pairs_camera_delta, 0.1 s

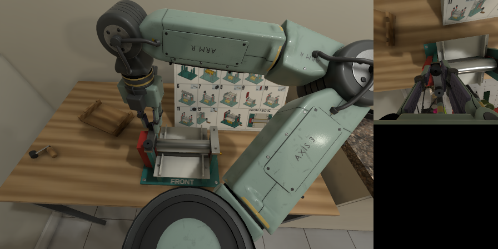R -100 -4 458, 0 62 79, 98 15 -11, 23. Base. Head 2 52. Camera 1339, 0 -62 -79

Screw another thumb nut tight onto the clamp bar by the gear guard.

position x=+0 y=+1 z=-1 rotation rx=+0.0 ry=+1.1 rz=+1.4 grip=-8 | base forward=+0 left=+0 turn_left=+0.0
